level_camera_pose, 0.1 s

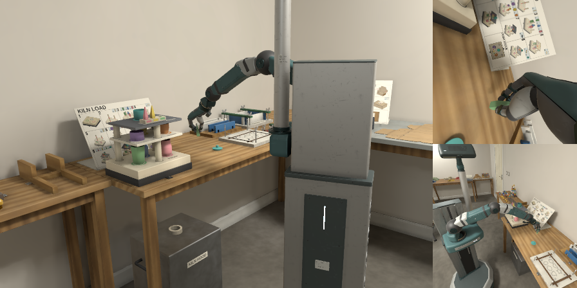R -107 418 1886, 13 92 37, -95 0 32, 6, tips 15 36 124, 22 60 126, 4 55 126. Base. Camera 1326, -1 25 97, 100 3 0
R473605721513592537405500532006t500500500i500500500m500500500 B500500500

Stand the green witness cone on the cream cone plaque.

R473604721513592537405500532000t501505498i499495499m500499500 B481500488
